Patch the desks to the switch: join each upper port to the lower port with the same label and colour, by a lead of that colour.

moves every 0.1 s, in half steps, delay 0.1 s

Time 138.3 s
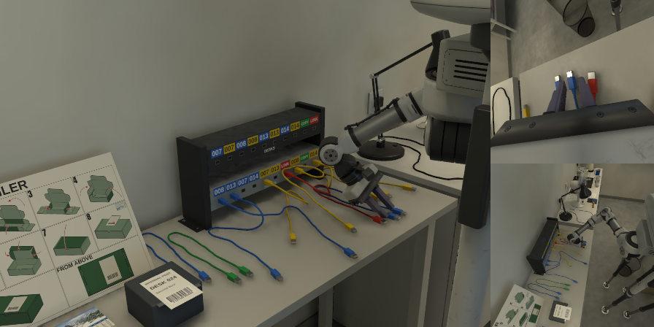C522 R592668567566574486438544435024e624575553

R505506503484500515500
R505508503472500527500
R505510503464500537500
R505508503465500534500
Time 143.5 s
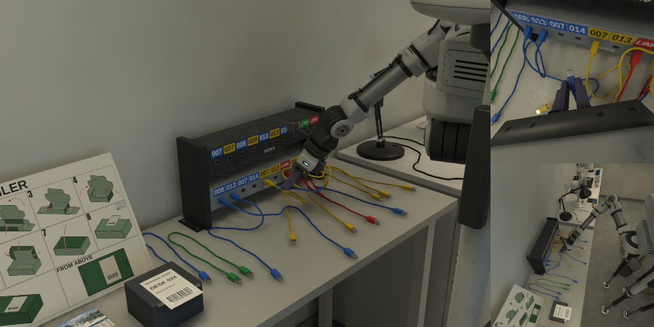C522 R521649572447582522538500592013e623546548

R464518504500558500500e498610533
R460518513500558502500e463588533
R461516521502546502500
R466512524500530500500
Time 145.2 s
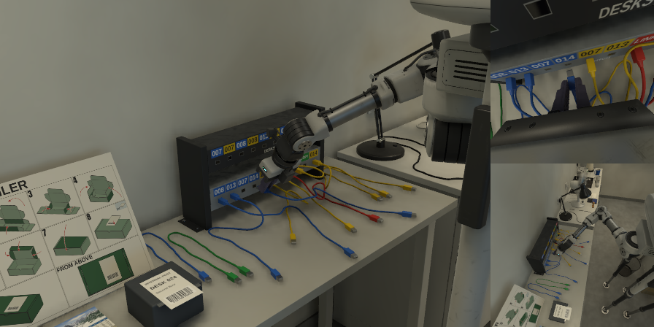C522 R507654580462582543575500566013e611569556

R493500505
R495500505e494494501
R497500505
R495500507
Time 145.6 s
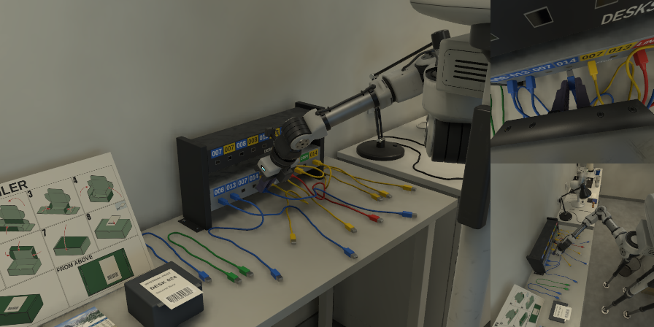C522 R505654581462583542575501566013e610568557

R495500507
R493500507
R493500507
R493500507
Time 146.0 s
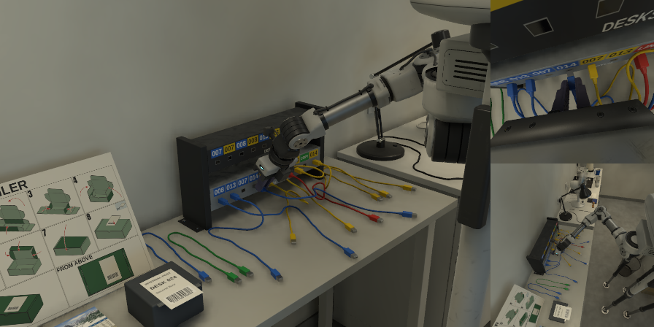C522 R504654583462583542575501566013e608568557

hold
hold
hold
hold
R491500508
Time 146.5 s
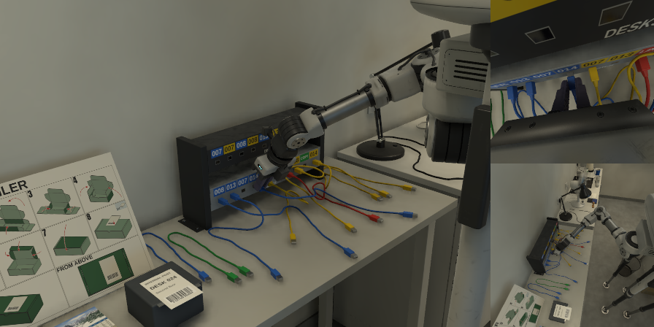C522 R504654583462583542575501566013e608568557

R486500515
R485500517
R483500519
R487500517
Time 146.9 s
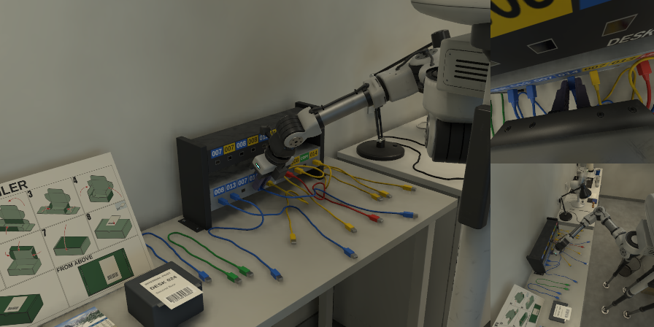C522 R502654585463583541575501566013e606569557

hold
hold
hold
R492500510e498500500
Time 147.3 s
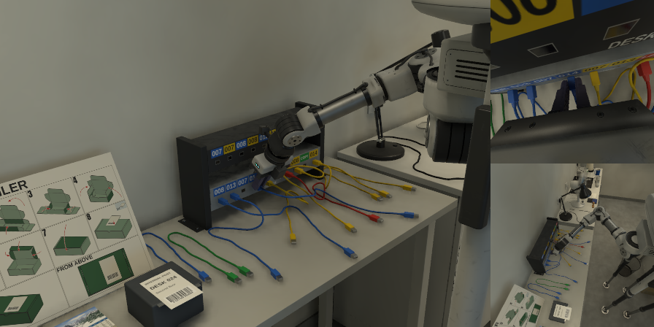C522 R502654585463584540575501566013e606569557

R496500503e504500499
R500500500e506500499
R502500498
hold
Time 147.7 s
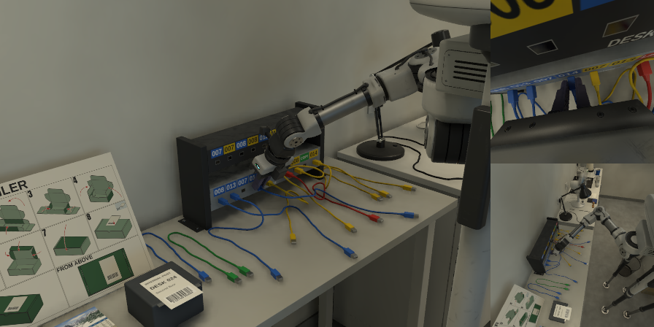C522 R502654585462583542575501566013e606568557

hold
R502498498500500500511
hold
hold
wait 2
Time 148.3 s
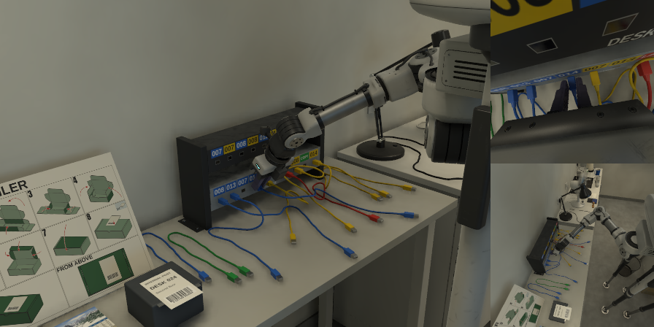C522 R502654584462583542575501566024e607568557

hold
R504494497
R512482488
R528466473500498500500
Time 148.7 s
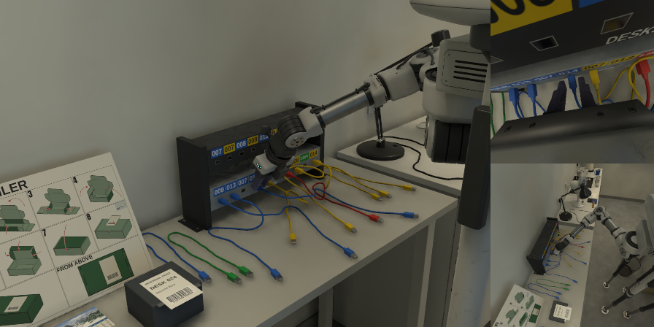C522 R504652583462583542575501566024e608567557

R547452457500492498500e553452481
R561450453500476498500e574440469
R564460458498456498500e580430458
R562476471498446498500e567428454
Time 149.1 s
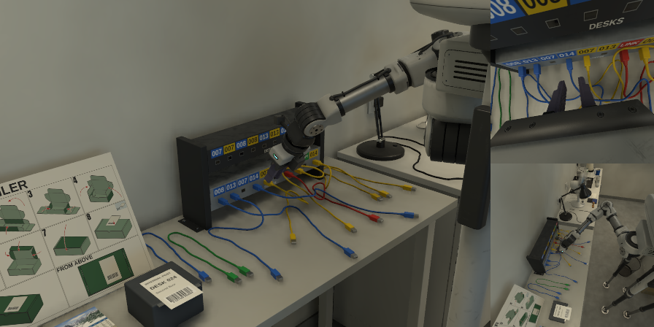C522 R515642574456583534562501578024e623555550

R554486483498446498500
R547490492498450498500
R545492502500456498500e542490472
R544496507500458498500e566556482
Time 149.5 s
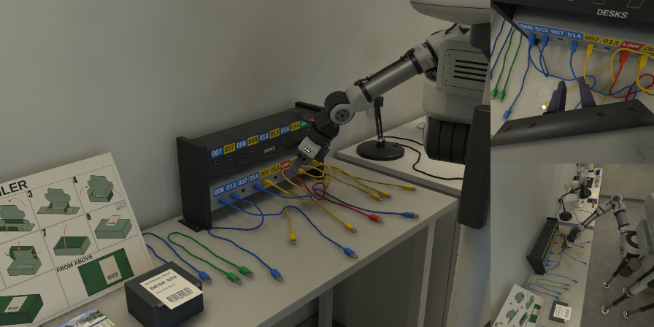C522 R526639572448584516530501595024e632545542

R544500507500456498500e577596485
R549500512500448498500e566602484
R555500515500440498500
R558502518500436498500
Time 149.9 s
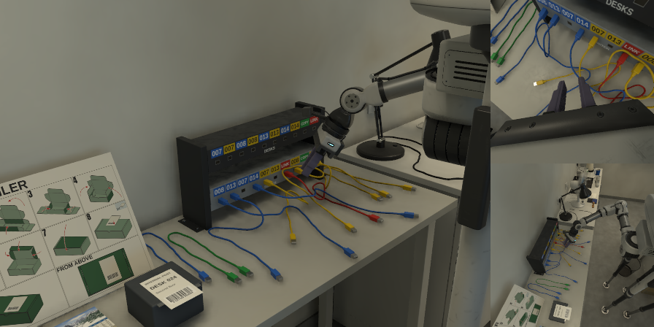C522 R537639575446584496493501600024e646565539

R558504520500436498500e506554501
R559506522502436498500e492536510
R559506524502434498500e479528518
R557506527502434498500e473524521
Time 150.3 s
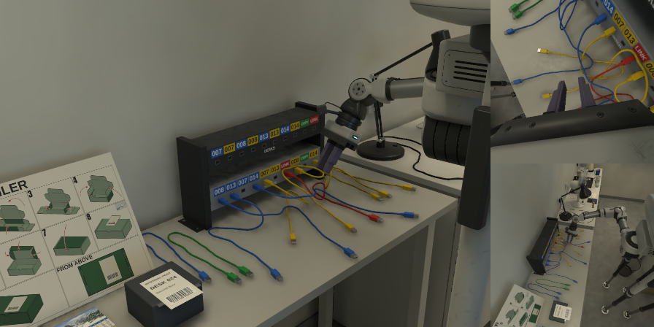C522 R550640580455585472448501585024e645575541

R557508527502436498500e468516524
R558508529502436498500e464504525
R558506529504434497500e460500527
R558510529504434497500e459492523
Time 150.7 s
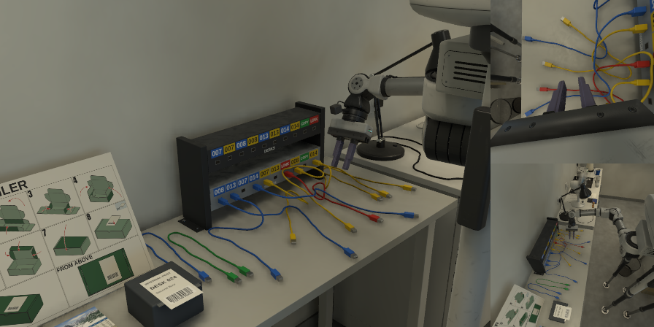C522 R562641586474586456414500552024e638577546

R558514529504436497500e459490523
R558516529502436500500e461494521
R556520529502434500500e464498516
R553524527504434499500e468500516
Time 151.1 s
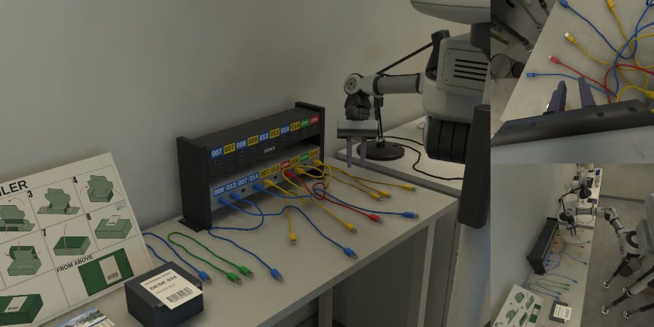C522 R575645592497586450400500506024e629576550

R551528528504434499500e474504513
R551538528502440500500
R549548524502450500500
R538550520502466500500
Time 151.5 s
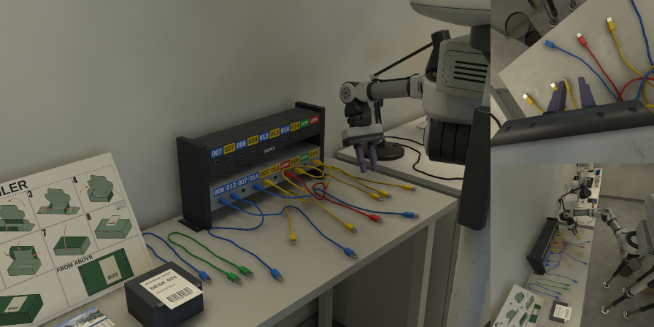C522 R586653597518587455407500463024e625579552

R522546512500484500500e489514504
R511540506e494514499
R507530503502498500500
R502522502
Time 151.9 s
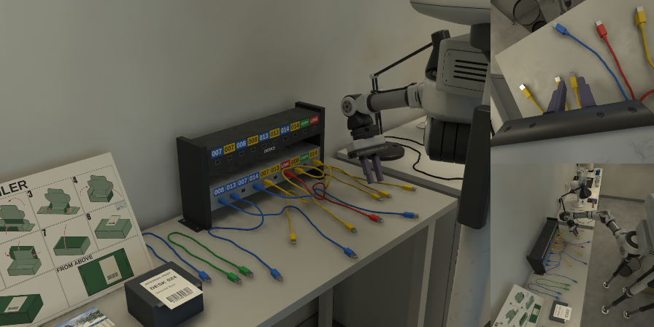C522 R589662599521587456410500456024e623583553

R500514502
R500508500
R500504500
hold
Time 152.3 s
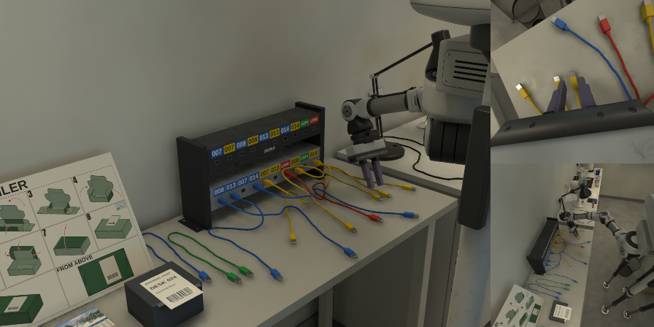C522 R589664599522588457410500456024e623584553

hold
hold
R500504498
R500510498
R498520498
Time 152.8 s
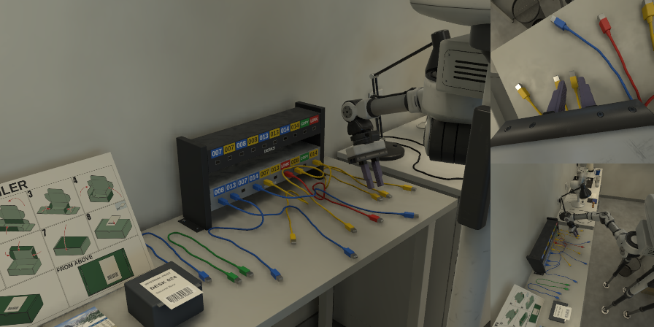C522 R589665599522588457410500456024e623584553

R498526498
R500526498
R500522500
R500514500
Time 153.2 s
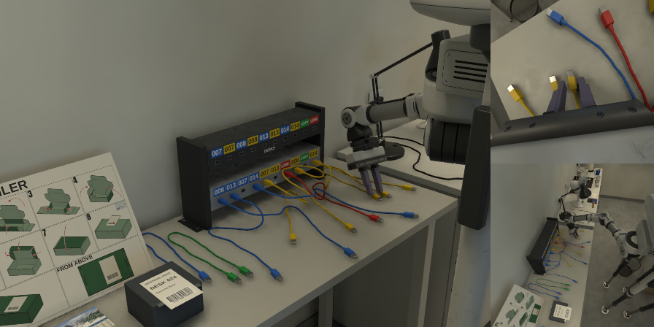C522 R589671599522588457410500456024e622588553

R500510500
hold
hold
hold
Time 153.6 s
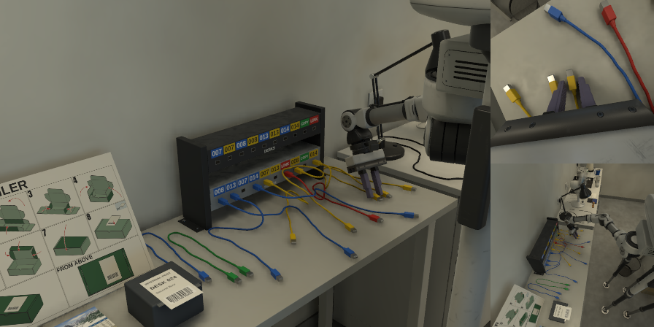C522 R589671599522588457410500456024e621589553

hold
hold
R500500500500500500476
hold
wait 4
